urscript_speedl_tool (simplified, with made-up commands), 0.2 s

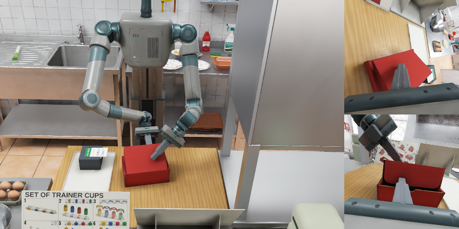R -78 1162 1503, 18 17 -97, -98 0 -18, 0. L -56 1127 1411, -64 71 -28, -74 -68 -3, 0. Base. Camera 1264, 2 53 85, 100 -3 0

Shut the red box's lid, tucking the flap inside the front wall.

right: speedl(in_tool([-0.008, 0.000, -0.102, 0.00, 0.00, 0.00]), a=5)
right: rq_move(255)
left: speedl(in_tool([-0.031, -0.031, 0.025, 0.00, 0.00, 0.00]), a=5)
left: rq_move(254)
set_base([0.000, 0.000, 0.00])
